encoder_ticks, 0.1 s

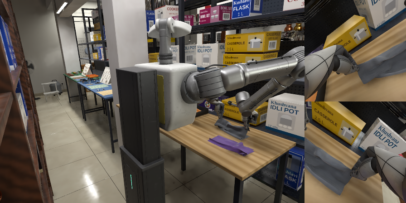R joints 94 45 -126 121 25 -56 130, 597 -98 72, 0 5 -100, 100 0 0, 0, tips 17 41 135, 18 56 136, 7 49 68, -11 47 61. L joints 62 52 -86 122 26 -73 99, 598 119 75, 0 -5 -100, -100 0 0, 0, tips 19 -53 133, 17 -67 135, 7 -49 68, -11 -47 60. Torso joints 732. Base. Camera -484 -735 597, 50 82 -28, 84 -54 -6
3119,2566,617,3422,2328,1415,3532,0,17,41,135,18,56,136,7,49,68,-11,47,61,2756,2639,1064,3439,2345,1217,3170,0,19,-53,133,17,-67,135,7,-49,68,-11,-47,60,732,0,0,2048

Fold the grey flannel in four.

3104,2558,619,3405,2320,1419,3531,0,19,61,127,22,35,127,7,48,68,-11,47,61,2750,2634,1062,3427,2337,1223,3169,0,20,-67,127,19,-51,129,7,-48,68,-11,-46,60,732,0,0,2048
